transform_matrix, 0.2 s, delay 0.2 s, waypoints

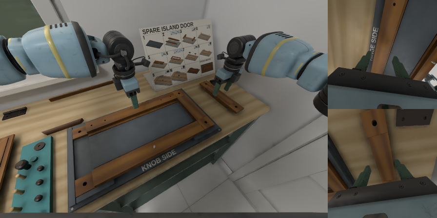R 675 -281 50, 0 1 -100, 49 -87 -1, 68. L 566 126 92, 0 0 -100, -88 -48 0, 60. Base. Head 0 49. Camera 207 0 445, 66 0 -75, 0 -100 0
right matrix: 0.870 0.493 -0.002 0.675 0.493 -0.870 0.005 -0.281 0.001 -0.005 -1.000 0.050; gripper: 0.068
left matrix: 0.478 -0.878 0.003 0.566 -0.878 -0.478 -0.004 0.126 0.005 -0.001 -1.000 0.092; gripper: 0.060
base: 0.000 0.000 0.000
head: -0.001 0.849

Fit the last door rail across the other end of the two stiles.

right matrix: 0.871 0.492 0.002 0.677 0.492 -0.871 0.003 -0.283 0.003 -0.002 -1.000 0.048
left matrix: 0.470 -0.883 0.004 0.566 -0.883 -0.470 0.004 0.126 -0.002 -0.005 -1.000 0.092
base: -0.001 0.000 0.000
